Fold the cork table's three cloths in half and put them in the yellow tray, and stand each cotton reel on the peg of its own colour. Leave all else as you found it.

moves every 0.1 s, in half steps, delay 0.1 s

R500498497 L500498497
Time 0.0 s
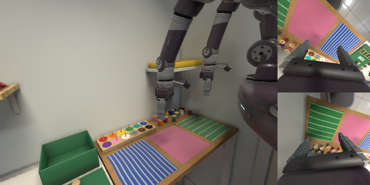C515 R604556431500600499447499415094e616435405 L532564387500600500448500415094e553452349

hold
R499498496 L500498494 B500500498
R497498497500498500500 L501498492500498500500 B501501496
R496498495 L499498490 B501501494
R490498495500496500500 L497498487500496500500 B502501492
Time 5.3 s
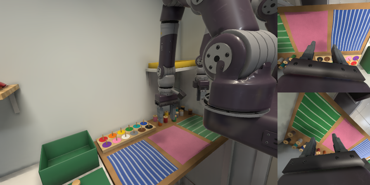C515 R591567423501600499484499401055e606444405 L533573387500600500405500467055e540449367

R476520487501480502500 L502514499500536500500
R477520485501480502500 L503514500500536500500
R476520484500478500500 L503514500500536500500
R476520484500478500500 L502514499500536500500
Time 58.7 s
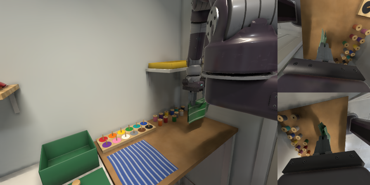C515 R603564435500600501556501417003e609438422 L575564416500600501445499583003e568447381

R497444500 L497444500
R497450500 L499450498
R498458501 L499460498
R500472500 L499474498497498500500
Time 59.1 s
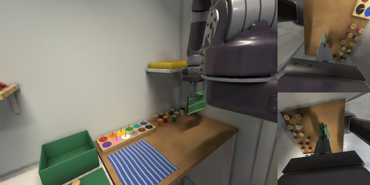C515 R603552436500600501556501417003e613429414 L574552417500600501444499583003e567439376

R499484498 L499486498
R499494498 L500494500500500500500
hold
hold
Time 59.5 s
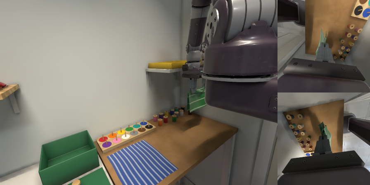C515 R603549436500600500556500417003e614427412 L574549417500600500444500583003e567437375

hold
hold
hold
hold
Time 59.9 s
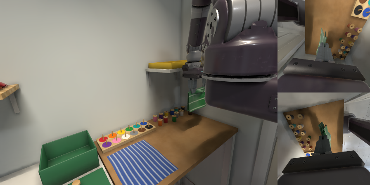C515 R603549436500600500556500417003e615427412 L574549417500600500444500583003e567437375

hold
hold
hold
R499480498504498502500 L499482498504500502500
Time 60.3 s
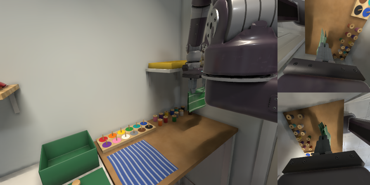C515 R603549436500600500556500417003e615427412 L574549417500600500444500583003e567437375

R497462500507498505500 L497462500507500505500
R496442501511500507500 L497444500509500508500
R496430501513500510500 L497432503513500510500
R495424504513500510500 L495426504515500511500
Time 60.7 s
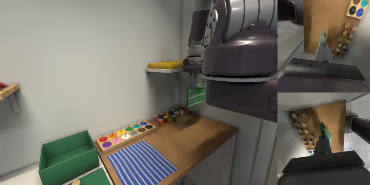C515 R602540437496600507556508418003e618422406 L574540418496600506444493583003e567432370

R495426504513500510500 L494424505515500511500
R494426505513500510500 L495424507513500510500
R494424505513500510500 L495426507513500510500
R494422505515500508500e529468439 L494426505515500511500
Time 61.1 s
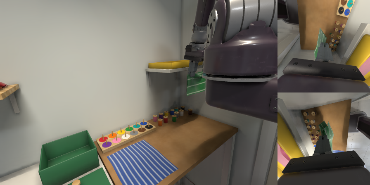C515 R601524438488598517555520419003e625413392 L573524419489598517445480581003e567423360

R495424504515500508500e527470443 L495424507516500510500
R494424505515500511500e527476443 L495424507516500510500e495476454
R495424507516500513500e529482441 L494426505515500511500e495486454
R494424508518500511500 L494424508516500513500
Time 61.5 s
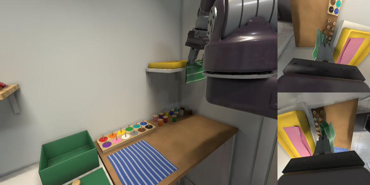C515 R600508440481594528553534422003e631407379 L572508421482594528447467578003e566416351

R491422508519500513500 L491424511519500513500
R489424509519500513500 L491424511520500514500
R491424511519500513500 L491424511520500514500
R489426515520500512500 L489428515520500514500
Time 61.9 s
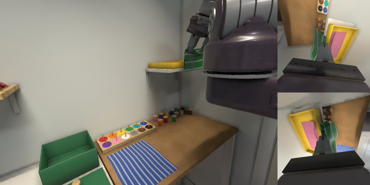C515 R599492442473587540549549428003e637406366 L570492423473587540451452573003e565413342

R486432517519500513500 L487434519519500513500
R479448528516500513500 L481448530516500510500
R471464540513500510500 L474464540512500508500
R465480551511500507500 L465482551511500507500
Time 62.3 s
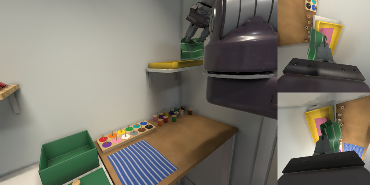C515 R595479447466579551544561435003e640406360 L567479428466579550456439566003e564411338

R458492559508500504500 L458492559510500505500
R455500562505500503500 L455498562507500505500
R454502560505500503500 L457502560505500503500
R457504558505500503500 L458504559
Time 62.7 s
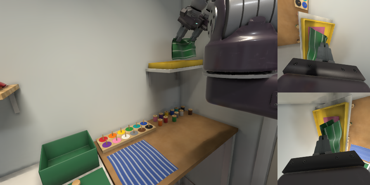C515 R587478460464576554543565437003e635405370 L558478440463576554458435563003e564413344

R459504556 L458506559504500502500
R457506558503500503500 L460508558
R457508558 L460510558
R458510559 L458510559
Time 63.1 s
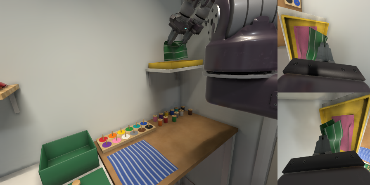C515 R578480473463575555542567438003e629406383 L550480453463575555458434562003e562417355

R459510556 L459510556
R462508551 L463508552
R467506544 L468506546
R473504533 L473506533
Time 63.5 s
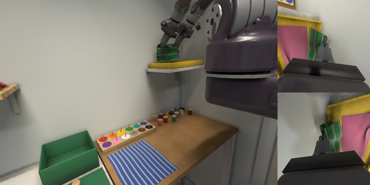C515 R570482485463574555542567438003e622410396 L541482466463575555458434562003e560422365

R481502521 L481504524
R491500511 L491500511
hold
hold
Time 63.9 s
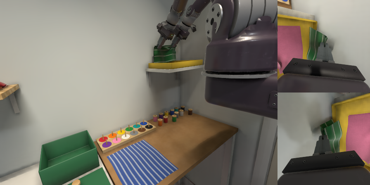C515 R566483490462574555542567439003e619413401 L538483471463574555458433562003e558426371

hold
R499498496
hold
hold
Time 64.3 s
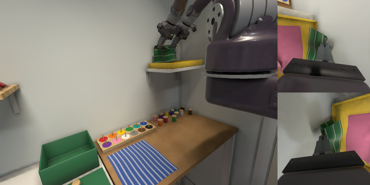C515 R566483490462574556542567439003e619413401 L538483471463574555458433562003e558426371

hold
hold
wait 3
L499500496
R500504494 L499506496
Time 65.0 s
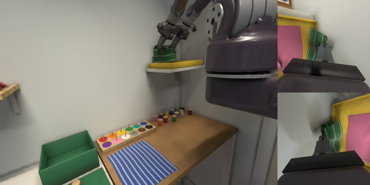C515 R566483490462574556542567439003e619413401 L538483471463574555458433562003e558426371

R502512493499500498500 L502512493
R504520492 L505520490499500498500
R505524488499500498500 L505524488
R508524485499500498500 L507524484499500498500
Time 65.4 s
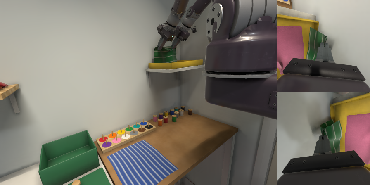C515 R567485489463575555542566438003e618413402 L539486470463575555458434562003e558427371

R512520480 L512518480499500498500
R513516476499500498500 L513518476497500500500
R515516474 L515516474497500500500
R513516476499500498500 L513516476
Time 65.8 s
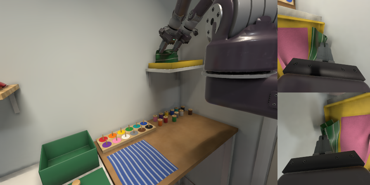C515 R569490486463576554543565438003e619413401 L541491467463576554458435563003e559426369

R513518476 L513516476499500498500
R512520477497500500500 L513518476497500497500
R513518478496500498500 L513520476
R515518477 L512518477499500498500
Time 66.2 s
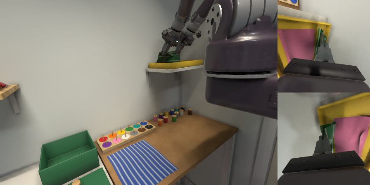C515 R572494481464576554543565437003e620412399 L544495462464577553457436564003e560425367

R515518477499500498500 L513520476499500498500
R513520476499500498500 L513518476499500498500
R513520476497500497500 L513520476496500498500
R515520477 L513518478
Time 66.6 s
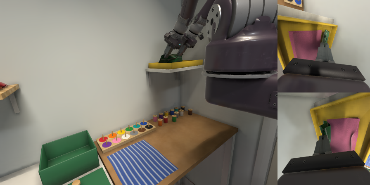C515 R575499477465578552544563436003e621412397 L547499458465578552456437564003e561425365

R513520478499500498500 L513520478
R513520478497500500500 L512520477499500498500
R515518477496500498500 L513518476497500497500
R515518477 L513518476
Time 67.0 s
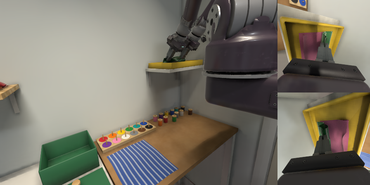C515 R578504473466579551544561435003e622414396 L550504454465579551456438565003e562425364

R513520476 L513520478496500498500
R512518480499500498500 L510520478
R511516482 L509516479499500498500
R508514485499500498500 L508510485
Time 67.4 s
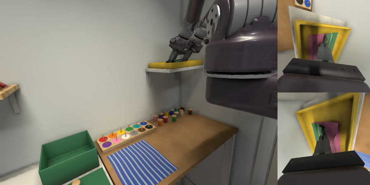C515 R581508469466580550545560434003e624416393 L552508450466580549455441567003e563425363

R505508488499500498500 L507508489499500498500
R504502492 L504504492
hold
hold
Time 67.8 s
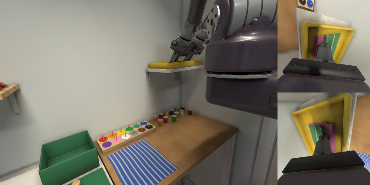C515 R582510467467581549546559433003e624417393 L554510448467581549455441567003e564425362

R499498496
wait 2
L502496496
R500496494
hold
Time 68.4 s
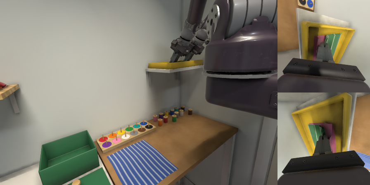C515 R582510467467581549546559433003e624417393 L554510448467581549455441567003e564425362

hold
hold
R500498497500500500514 L499498496500500500514
hold
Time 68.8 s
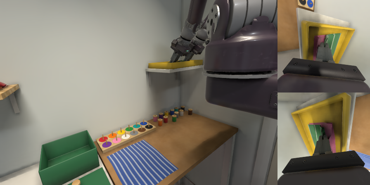C515 R582510466467581549546559433003e624416392 L554510448467581549455441567003e564425362

hold
hold
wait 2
R505488490 L505490490
R509480482 L509480482
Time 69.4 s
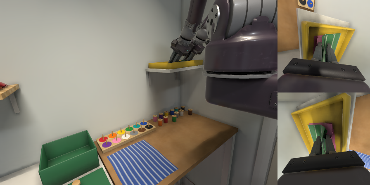C515 R582510466467581549546559433017e624416392 L554510447467581548455442567017e564425362

R515468474 L515468474
R518462469 L518462469
R518462466 L520462465
R517466464497500497500 L519466463499500498500
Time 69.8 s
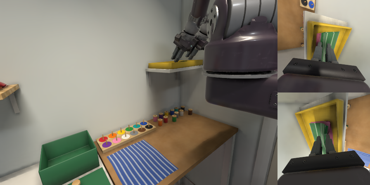C515 R586503461467581549545559433017e627412387 L558503442467581549455441567017e565421357

R518472459493500495500 L515472459493500495500
R516480455489500493500 L514478454489500493500
R517486452488500492500 L513482450488500492500
R517486449487500490500 L514484449485500492500
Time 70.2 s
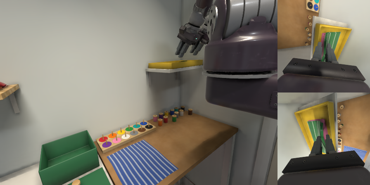C515 R590498453470584545547554431017e631406379 L561498434470584545453446570017e564416350

R517486452487500490500 L513486450485500492500
R516488457488500492500 L512488456488500492500
R511490467489500493500 L510490465490500495500
R508494475 L506492474493500495500
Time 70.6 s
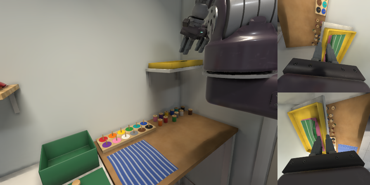C515 R593495444475589538550546426017e634405372 L564495424475589538450455574017e563413343

R504498486496500498500
L500500494
R499498498499500498500
hold
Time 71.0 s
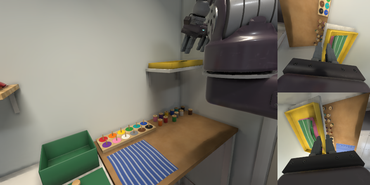C515 R594495441476590536551543425017e636405370 L565495422477590536449457575017e563412341

L499498498
hold
hold
R499500498 L499498498
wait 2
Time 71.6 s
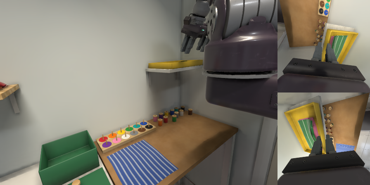C515 R594495441476590536551543425017e636405370 L564495422477590536449457575017e563412341

R500498500
hold
hold
R490516485496500498539 L490514488495500497539
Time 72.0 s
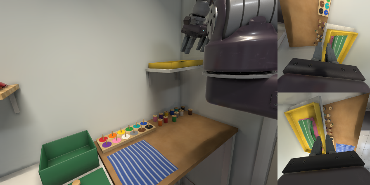C515 R594495442476590535551543425017e635405370 L564495422477590536449457575017e563412341

R478534471490500495500 L478532474490500495500
R468552459487500490500 L465552459485500492500
R460562450482500489500 L457564447482500489500
R456568445480502488500 L455568441481500487500
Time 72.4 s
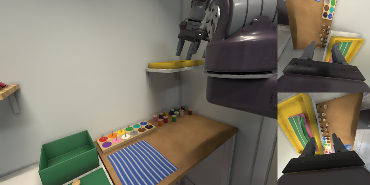C515 R589503435481594529553534422056e633405374 L559503416481594528448466578056e561412341

R456570443480502488500 L455568441481502487500
R455568444484500490500 L455566444482502489500
R453566445485500492500 L453564448485500492500
R449566449486500493500 L449564449486500493500
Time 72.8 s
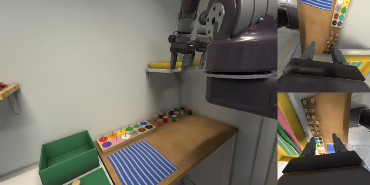C515 R580518424490598517554519418056e621408384 L550518404490598516446481582056e557414344

R444564450489500496500 L446562452490500495500
R441562453492500499500 L443562454495500497500
R440562454494500500500 L443560454496500498500
R438562455e420542508 L441558455496500498500
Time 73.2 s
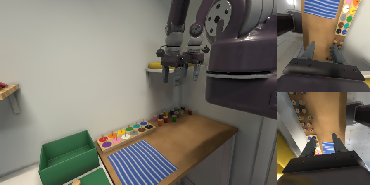C515 R569532414495599510554511417056e606415389 L538532394494599510446489583056e551418349

R440562454496500501500e423546502 L441558455
R437562454494500500500e426550497 L441560458497500500500
R438560455e430554491 L441560458496500501500
R438560455496500501500 L441560458496500501500
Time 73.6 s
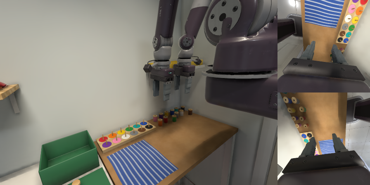C515 R556545405497600508554508416056e589425389 L525545385497600507446492584056e541424354

R440562454496500501500 L442560457497500500500
R441562455494500500500 L441558458497500500500
R441560455 L441558458497500500500
R440560457496500501500 L441560458496500498500
